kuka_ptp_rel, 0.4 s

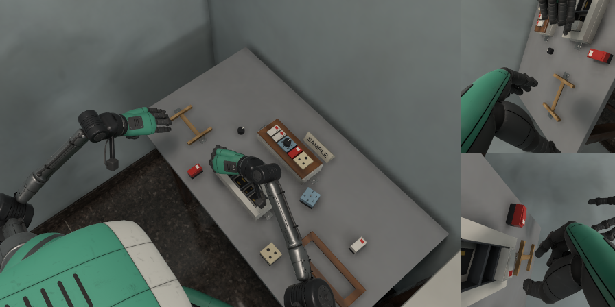R joints 48 23 -45 90 78 -53 -101, 566 48 90, 67 38 -64, -48 88 2, 23, tips 15 20 125, 15 73 125, 6 43 74, -10 40 66, -21 39 59. L joints 33 57 -15 120 61 -73 -26, 517 263 183, 34 25 -91, -59 81 0, 96, tips 15 12 123, 21 -106 124, 4 -106 125, -13 -107 122, -28 -104 102. Torso joints 247. Base. Camera 71 -231 1169, 42 21 -88, 38 -92 -5

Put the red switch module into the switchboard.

R: PTP_REL {A1 -4.92, A2 -3.41, A3 -3.14, A4 9.13, A5 -31.27, A6 3.71, A7 31.09}
R: GRIP(22.0)
L: PTP_REL {A1 0.06, A2 -0.05, A3 -0.06, A4 -0.07, A5 -0.03, A6 -0.02, A7 -0.02}
